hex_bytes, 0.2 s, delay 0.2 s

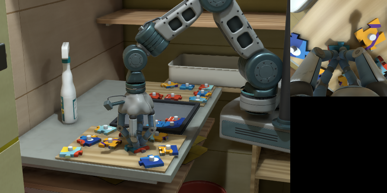R -34 577 1378, 0 100 0, 19 0 98, 9, tips 0 -14 157, 14 0 157, 0 14 157, -14 0 158. Base. Camera 614, 0 30 95, 100 2 0

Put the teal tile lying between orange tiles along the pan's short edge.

7FC80D7717FF7FA7E5FFF800800800800800800800800800800800800800800800
